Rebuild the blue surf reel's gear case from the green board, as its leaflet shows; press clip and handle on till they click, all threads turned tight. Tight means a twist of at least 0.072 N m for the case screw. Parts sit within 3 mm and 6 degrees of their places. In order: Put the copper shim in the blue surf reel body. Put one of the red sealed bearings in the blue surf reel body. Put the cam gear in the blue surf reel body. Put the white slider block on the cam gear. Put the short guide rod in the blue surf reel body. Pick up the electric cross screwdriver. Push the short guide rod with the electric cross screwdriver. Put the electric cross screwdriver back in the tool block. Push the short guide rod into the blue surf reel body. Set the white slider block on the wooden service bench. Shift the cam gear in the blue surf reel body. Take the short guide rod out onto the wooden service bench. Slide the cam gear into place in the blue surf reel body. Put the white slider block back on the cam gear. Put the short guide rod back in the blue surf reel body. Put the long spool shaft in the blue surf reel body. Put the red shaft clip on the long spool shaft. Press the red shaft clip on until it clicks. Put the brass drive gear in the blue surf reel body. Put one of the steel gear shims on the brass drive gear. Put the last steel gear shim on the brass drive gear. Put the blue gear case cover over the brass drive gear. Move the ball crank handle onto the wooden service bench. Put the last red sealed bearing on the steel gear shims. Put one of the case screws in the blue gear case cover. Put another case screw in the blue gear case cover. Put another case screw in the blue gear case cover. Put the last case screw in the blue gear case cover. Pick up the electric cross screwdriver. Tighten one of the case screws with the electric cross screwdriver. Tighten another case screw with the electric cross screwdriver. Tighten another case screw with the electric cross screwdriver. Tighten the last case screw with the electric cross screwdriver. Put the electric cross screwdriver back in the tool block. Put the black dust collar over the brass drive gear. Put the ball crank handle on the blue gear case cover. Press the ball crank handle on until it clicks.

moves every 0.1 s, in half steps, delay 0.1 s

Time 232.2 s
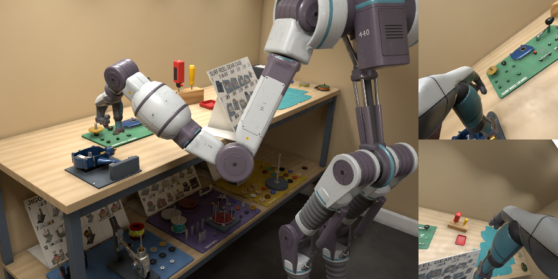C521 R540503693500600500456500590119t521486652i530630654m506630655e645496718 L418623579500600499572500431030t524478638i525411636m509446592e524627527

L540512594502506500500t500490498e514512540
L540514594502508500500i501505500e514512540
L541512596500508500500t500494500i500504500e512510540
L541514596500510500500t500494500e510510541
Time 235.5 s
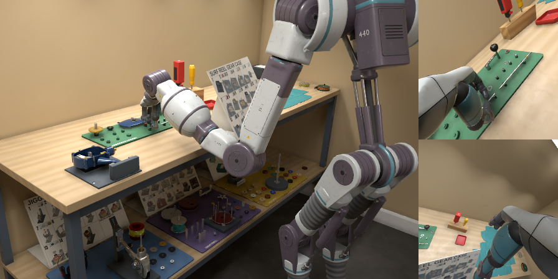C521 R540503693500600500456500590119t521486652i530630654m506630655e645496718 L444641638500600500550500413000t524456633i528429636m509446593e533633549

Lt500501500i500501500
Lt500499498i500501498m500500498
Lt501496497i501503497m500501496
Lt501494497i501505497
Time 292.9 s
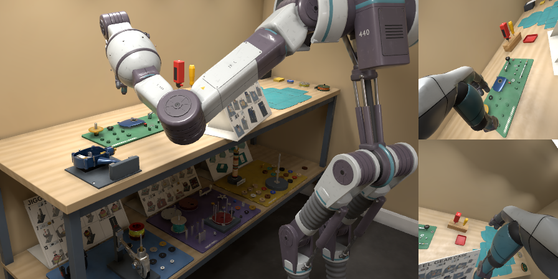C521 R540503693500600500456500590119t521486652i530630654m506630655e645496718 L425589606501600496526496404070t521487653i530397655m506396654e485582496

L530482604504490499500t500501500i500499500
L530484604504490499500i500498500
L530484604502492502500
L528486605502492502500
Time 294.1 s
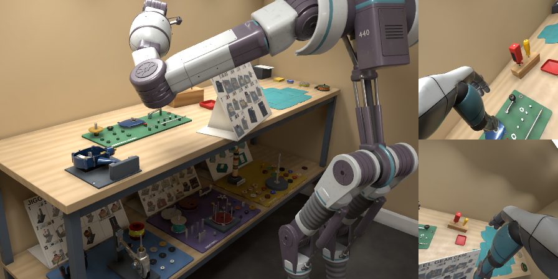C521 R540503692500600500456500590119t521486652i530630654m506630655e645496718 L443581667502600498545497411070t521487653i530397655m506397654e461570537

L531492600500490502500
L529494600500490502500
L530494602502490502500
L529494600502490502500
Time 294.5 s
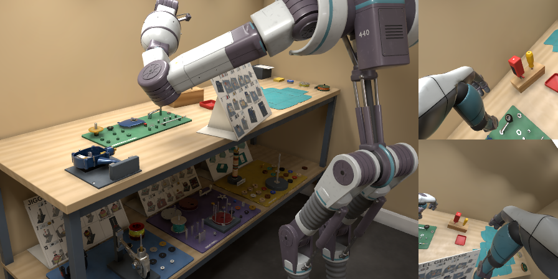C521 R540503693500600500456500590119t521486652i530630654m506630655e645496718 L449579689501600498552498415070t521487653i530397655m506397654e463575562

L526498585500490502500
L521500565500492502500
L516500554502494502500
L514498554502494502500
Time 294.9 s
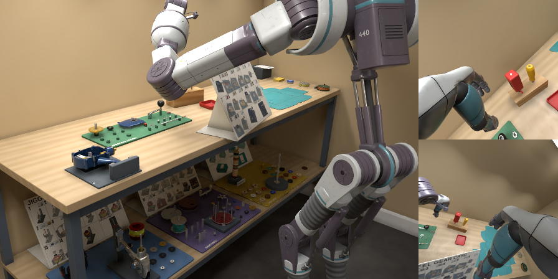C521 R540503693500600500456500590119t521486652i530630654m506630655e645496718 L455579707501600498558498418070t521487653i530397655m506397654e467577582

L520500572502492502500
L525504587502488502500
L526508585500488502500
L521508567500488502500
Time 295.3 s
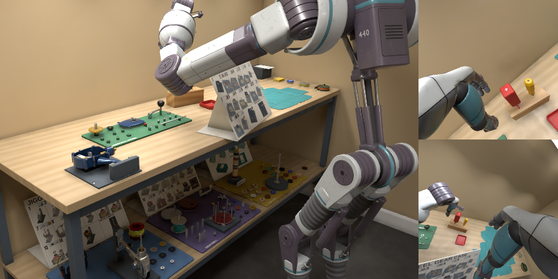C521 R540503693500600500456500590119t521486652i530630654m506630655e645496718 L459579723501600500564499423070t521487653i530397655m506397654e472576598

L511506539502492502500
L505504513502494502500
L500504500
hold
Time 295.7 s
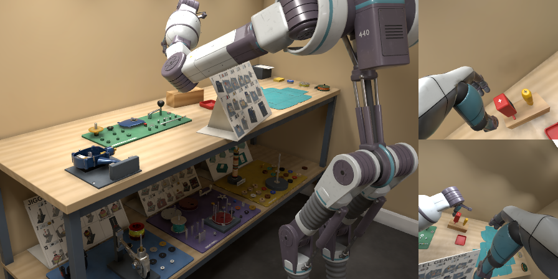C521 R540503693500600500456500590119t521486652i530630654m506630655e645497718 L461580730500600500568500427070t521487653i530397655m506397654e476576607

hold
hold
hold
hold
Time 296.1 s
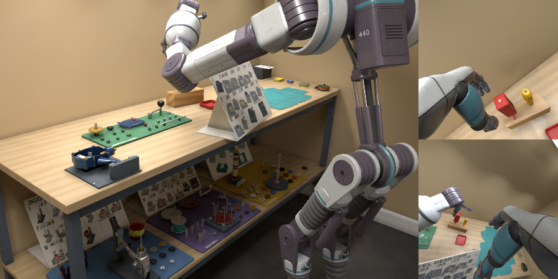C521 R540503693500600500456500590119t521486652i530630654m506630655e645497718 L461580730500600500568500427070t521487653i530397655m506397654e476576607

hold
hold
L514510522
L526522540
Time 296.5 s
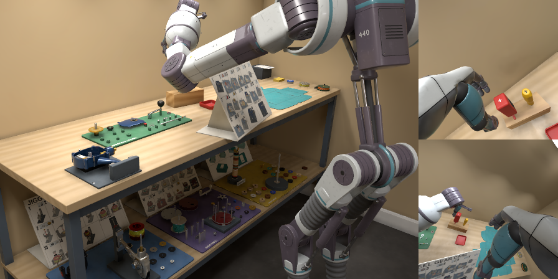C521 R540503693500600500456500590119t521486652i530630654m506630655e645497718 L461580730500600500568500427070t521487653i530397655m506397654e476576607

L522538532
L509550513
L500564500e507524482
L499570496e506524478
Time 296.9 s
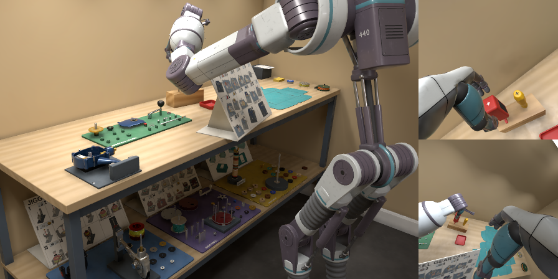C521 R540503693500600500456500590119t521486652i530630654m506630655e645497718 L465589736500600500568500427070t521487653i530397655m506397654e480579610

L500564498
L500554500
L500536502
L500524500
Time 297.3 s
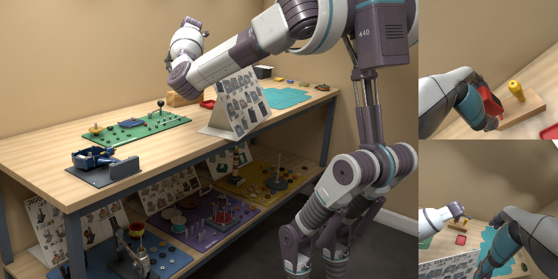C521 R540503693500600500456500590119t521486652i530630654m506630655e645496718 L465602735500600500568500427070t521487653i530397655m506397654e482584606

hold
hold
L500498500
Lt500496500i500504500m500503500
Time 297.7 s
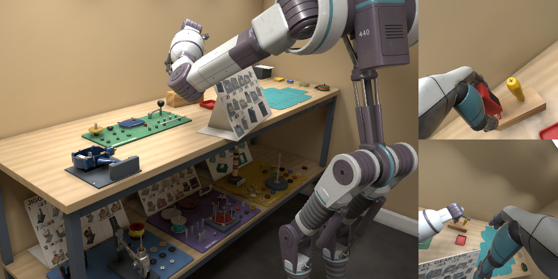C521 R540503693500600500456500590119t521486652i530630654m506630655e645496718 L465604735500600500568500427070t521487653i530397655m506397654e482585606

Lt500495500i500505500m500505500
Lt500495500i500505500
L500500500t500496500i500505500m500505500
Lt500496500i500505500m500505500
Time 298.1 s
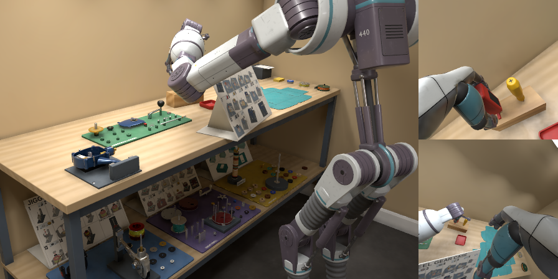C521 R540503693500600500456500590119t521486652i530630654m506630655e645496718 L465604736500600500568500427060t521482653i530402655m506401654e482585606

Lt500496500i500505500m500505500
Lt500496500i500505500m500505500
Lt500496500i500505500m500505500
Lt500496500i500505500m500505500
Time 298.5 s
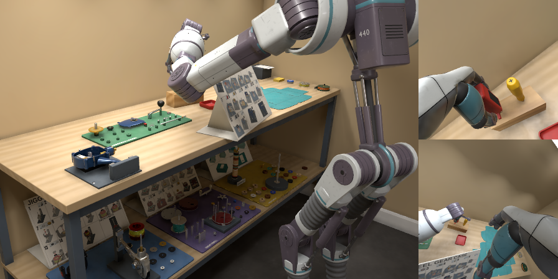C521 R540503693500600500456500590119t521486652i530630654m506630655e645496718 L465604735500600500568500427050t522478653i530408655m506407654e482585606

Lt500496500i500505500m500505500
Lt500496500i500505500m500505500
Lt500496500i500501500m500499500
Lt499500500i500499500m500498500
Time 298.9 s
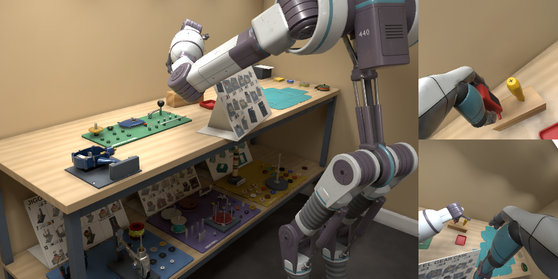C521 R540503693500600500456500590119t521486652i530630654m506630655e645496718 L465604736500600500568500427040t522474653i530414655m506413654e482585606

Lt500488498i500508498m500504499
Lt502476494i500517496m500510498
Lt503466489i500523493m500513496
L500498500
L500494500t503466489i499523493m501512496
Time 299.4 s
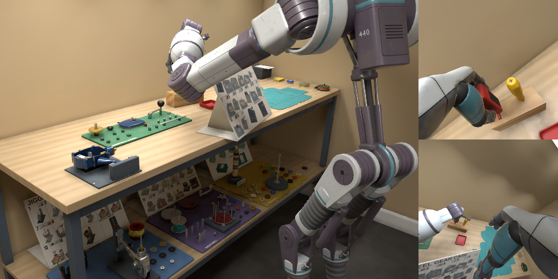C521 R540503693500600500456500590119t521486652i530630654m506630655e645496718 L465604736500600500568500427036t521471653i530415654m506414654e482585606

L500484500
L500468500
L500450500
L500430500
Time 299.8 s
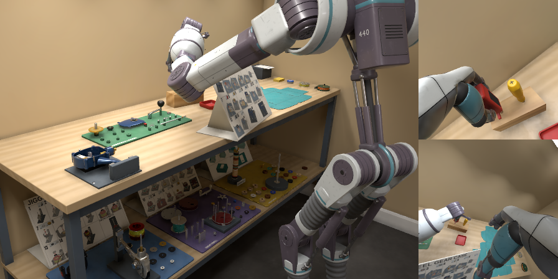C521 R540503693500600500456500590119t521486652i530630654m506630655e645496718 L465601736500600500568500427036t521470653i530415654m506414654e482584606

L500416500
L502406500e485458525
L502422500e488462521
L500448500e492476514
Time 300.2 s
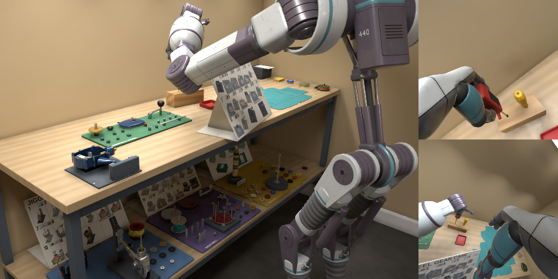C521 R540503693500600500456500590119t521486652i530630654m506630655e645496718 L465582736500600500568500427036t521470653i530415654m506414654e479575611

L500476500
L500492498
L500494500
hold
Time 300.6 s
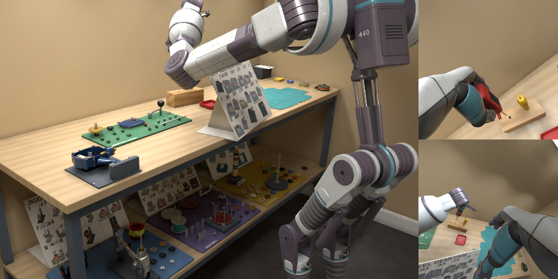C521 R540503693500600500456500590119t521486652i530630654m506630655e645497718 L465578735500600500568500427036t521470653i530415654m506414654e479574612

hold
hold
hold
Le482478491
Le466458482
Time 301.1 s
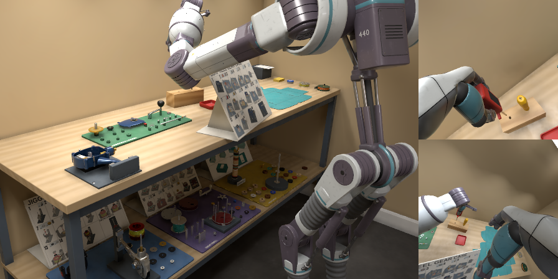C521 R540503693500600500456500590119t521486652i530630654m506630655e645496718 L465578736500600500568500427036t521470653i530415654m506414654e479574612

L498494498e461448479
Le464448480
L500496500e464448482
Le466448484
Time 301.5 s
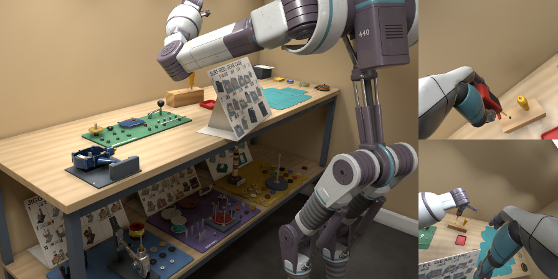C521 R540503693500600500456500590119t521486652i530630654m506630655e645496718 L465578736499600500568500427036t521470653i530415654m506414654e471564608

Le473452485
hold
hold
hold
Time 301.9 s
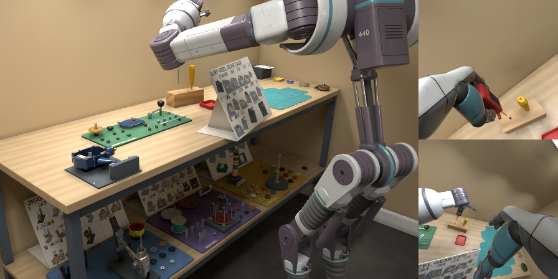C521 R540503693500600500456500590119t521486652i530630654m506630655e645496718 L465577736499600500568500427036t521470653i530415654m506414654e466555606

hold
hold
L490496467500496500500
L479494435e473498442
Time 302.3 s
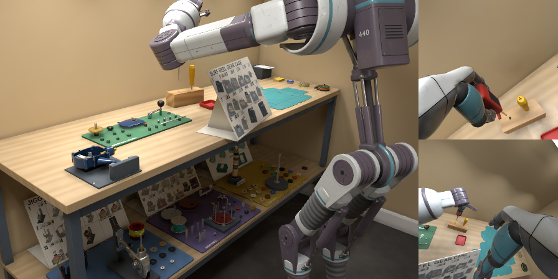C521 R540503693500600500456500590119t521486652i530630654m506630655e645496718 L465578735500600500568500427036t521470653i530415654m506414654e466555606

L468494410500494498500e464496419
L464494399500492498500e464494409
L465498393498492498500
L466500395498492498500
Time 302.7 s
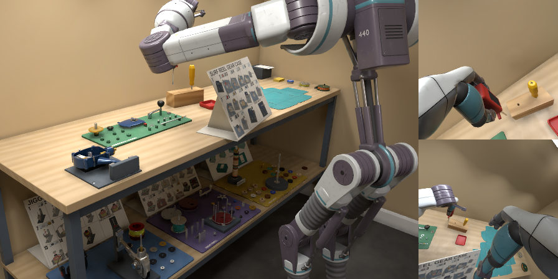C521 R540503693500600500456500590119t521486652i530630654m506630655e645497718 L458577716500600500572500430036t521470653i530415654m506414654e459555590

L466500399498492498500
L467500402498490498500
L467498401498490498500
L467500401496490499500e484466405
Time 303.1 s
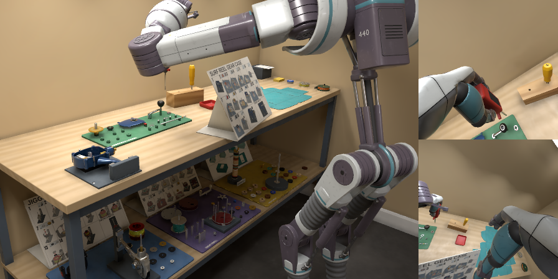C521 R540503693500600500456500590119t521486652i530630654m506630655e645497718 L451578694501600499576499435036t521470653i530415654m506414654e454553569

L471500414496490499500e488468419
L479498433498492498500
L481500445498494498500
L482498447498494498500
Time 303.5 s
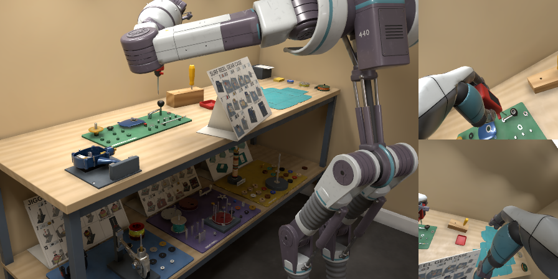C521 R540503692500600500456500590119t521486652i530630654m506630655e645497718 L446578677501600498580498440036t521470653i530415654m506414654e452548550

L477500431498490498500
L471500412498488498500
L467500401498486498500
L466500395498484498500
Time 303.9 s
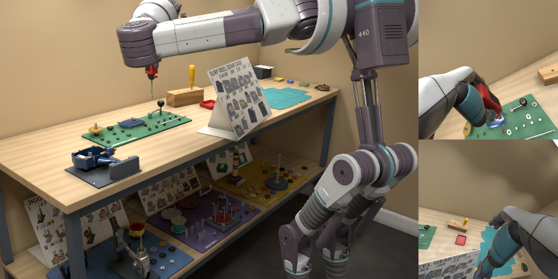C521 R540503693500600500456500590119t521486652i530630654m506630655e645497718 L440579661502600497584496446036t521470653i530415654m506414654e452541536

L466500395497484496500
L466502395497484496500
L466502399497482496500
L467502402497480496500
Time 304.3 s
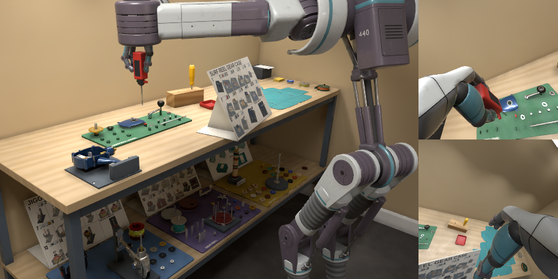C521 R540503693500600500456500590119t521486652i530630654m506630655e645497718 L433580638504600496590494457036t521470653i530415654m506414654e455524514

L467500402497480496500
L466500399498480498500e539418436
L464502397498478498500
L464502397497476496500
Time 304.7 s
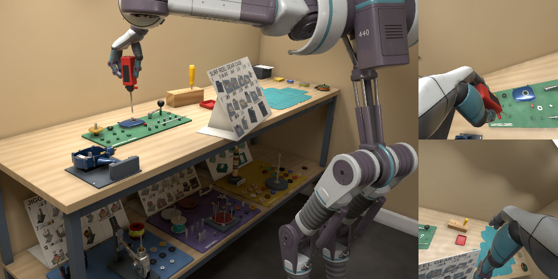C521 R540503693500600500456500590119t521486652i530630654m506630655e645496718 L424581613507600495596492474036t521470653i530415654m506414654e465501496

L464504397497474494500
L466504397497472496500
L466504399497472496500
L467504401497472496500
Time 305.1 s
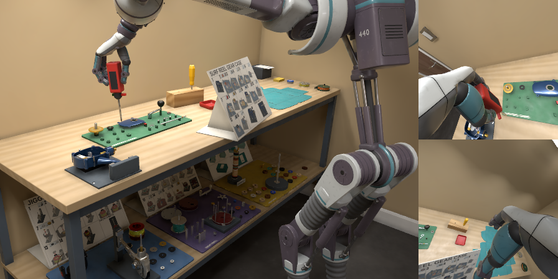C521 R540503693500600500456500590119t521486652i530630654m506630655e645496718 L418583594511599495599489492036t521470653i530415654m506414654e472491489

L465506401497468494500
L465506401499464494500
L467508402499464494500
L468508406499462494500e519486484
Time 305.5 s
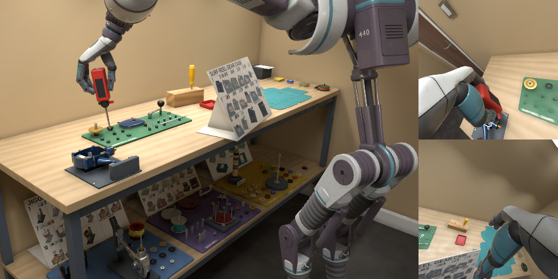C521 R540503693500600500456500590119t521486652i530630654m506630655e645496718 L411584572516599498597484516036t521470653i530415654m506414654e479482484

L472508418499462494500
L476508429499464494500
L481510443499464494500
L483510454499466494500
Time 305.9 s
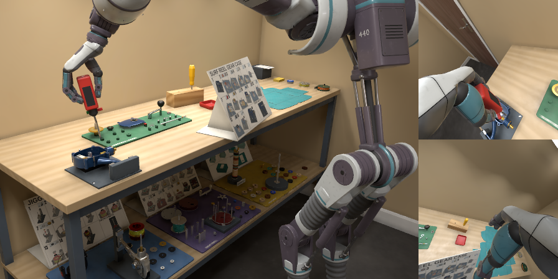C521 R540503693500600500456500590119t521486652i530630654m506630655e645496718 L405587555521598503588480542036t521470653i530415654m506414654e482479481

L491508473499476496500
L496504489498486498500
L500500498498494500500
L500500500500498500500
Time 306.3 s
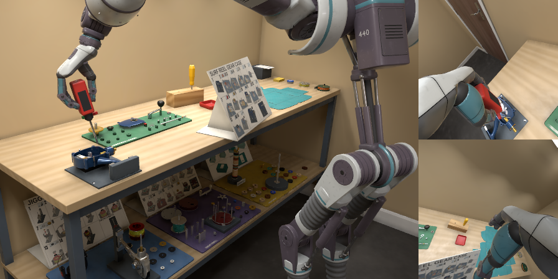C521 R540503693500600500456500590119t521486652i530630654m506630655e645496718 L403589550523597506580478556036t521470653i530415654m506414654e481480482

hold
hold
hold
L502514500
L504532497498498500500
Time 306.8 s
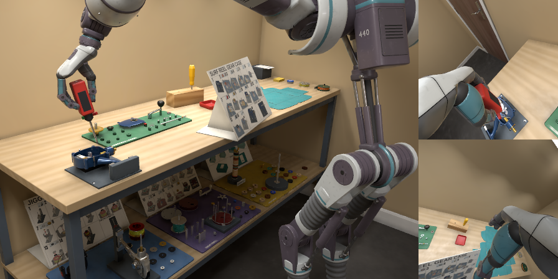C521 R540503693500600500456500590119t521486652i530630654m506630655e645496718 L403589550523597507579478557036t521470653i530415654m506414654e481480482

L503538495
L501532496
L501522496t503467490m500513496
L502514500
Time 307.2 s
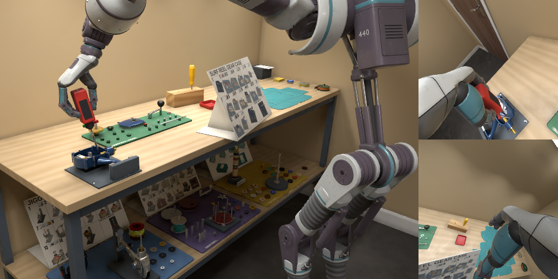C521 R540503693500600500456500590119t521486652i530630654m506630655e645496718 L404596549523597506579478558036t521470653i530415654m506414654e479482483

hold
L500500500
hold
hold
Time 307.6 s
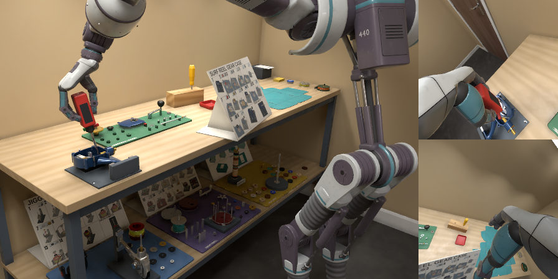C521 R540503693500600500456500590119t521486652i530630654m506630655e645496718 L404599549523597506579478557036t521471653i529415654m505414654e479482484

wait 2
L500500498502500502500
L498500498
hold
L500500500
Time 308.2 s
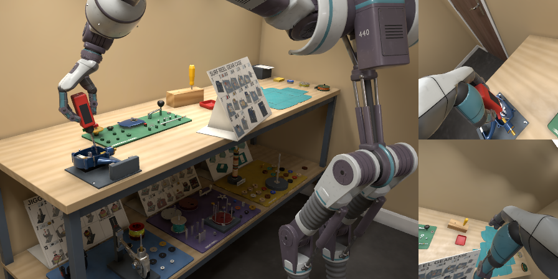C521 R540503693500600500456500590119t521486652i530630654m506630655e645496718 L404599549522597507579478557036t521471653i529415654m505414654e479482484

hold
L500500500
L500500500
hold
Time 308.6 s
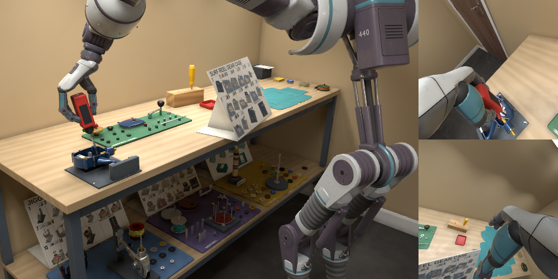C521 R540503693500600500456500590119t521486652i530630654m506630655e645496718 L404599549522597507579478557036t521471653i529415654m505414654e479482484

L500500500
L500500500
hold
L500500500
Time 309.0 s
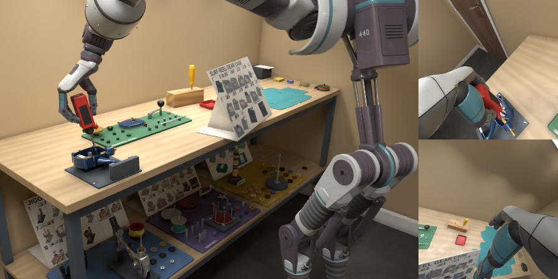C521 R540503693500600500456500590119t521486652i530630654m506630655e645496718 L404600549522597507579478557036t521471653i529415654m505414654e478483484

hold
L502500500
L502500500
L500500500
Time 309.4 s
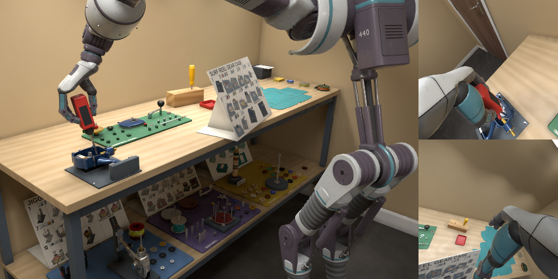C521 R540503693500600500456500590119t521486652i530630654m506630655e645496718 L404600549522597507579478557036t521471653i529415654m505414654e478483484

L500498500
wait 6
L500496502500502500500
hold
L502496500
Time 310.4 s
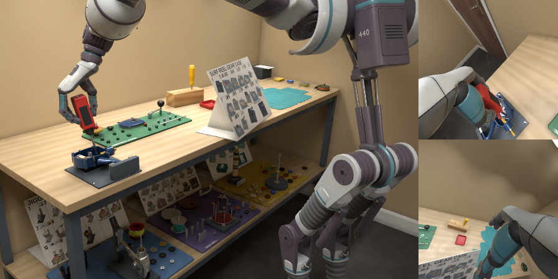C521 R540503693500600500456500590119t521486652i530630654m506630655e645496718 L404600549522597507579478557036t521471653i529415654m505414654e478483484

L504498497
L503498495
hold
L502498498
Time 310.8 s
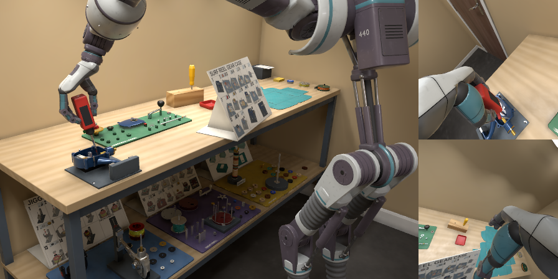C521 R540503693500600500456500590119t521486652i530630654m506630655e645496718 L404600549522597507579478557036t521471653i529415654m505414654e479482484

L504498497
hold
L504496497
L504498497498500498500
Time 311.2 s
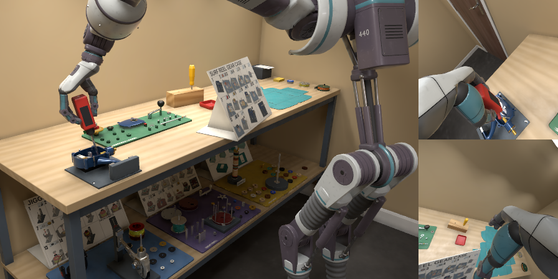C521 R540503693500600500456500590119t521486652i530630654m506630655e645496718 L405600548522597507579478557036t521471653i529415654m505414654e479482483

L502498498
L502498498500500500500
hold
L501496496
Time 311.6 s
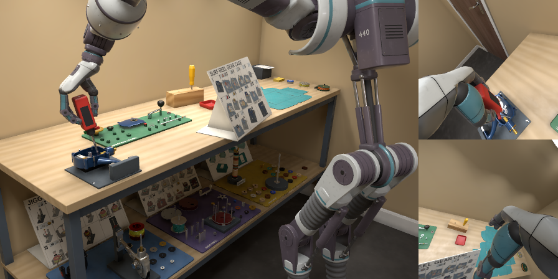C521 R540503693500600500456500590119t521486652i530630654m506630655e645496718 L405600548523597506579478557036t521471653i529415654m505414654e479482483

L501496496
L503498495
hold
L501498496
